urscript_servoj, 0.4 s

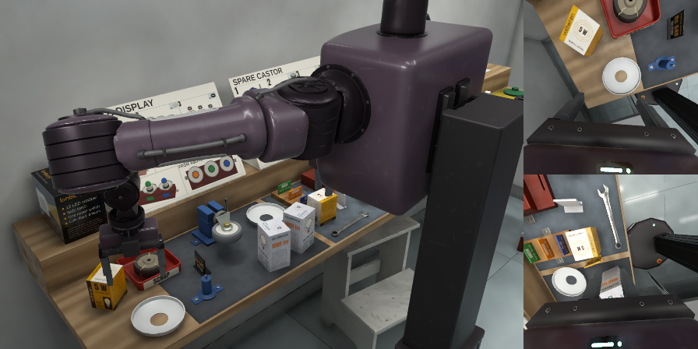R joints 89 54 -115 125 -69 -15 81, 339 -201 151, 0 0 -100, -97 23 0, 33. L joints 97 71 -121 108 -66 -5 -85, 403 357 153, 0 0 -100, -50 -87 0, 96. Torso joints 900. Base. Camera -343 743 810, 62 -63 -47, -72 -69 -1
servoj([1.5515, 0.9492, -2.0037, 2.1814, -1.1977, -0.2625, 1.4159]) # right
rq_move(179) # right
servoj([1.7016, 1.2446, -2.1183, 1.8882, -1.1498, -0.0921, -1.4824]) # left
rq_move(33) # left
set_torso([0.900])
set_base([0.000, 0.000, 0.0000])

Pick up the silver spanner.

servoj([1.5246, 1.2875, -2.1572, 2.1530, -1.0258, -0.3425, 0.8259]) # right
servoj([1.7017, 1.2409, -2.1177, 1.8842, -1.1511, -0.0897, -1.4823]) # left
set_base([0.000, 0.000, -0.0001])
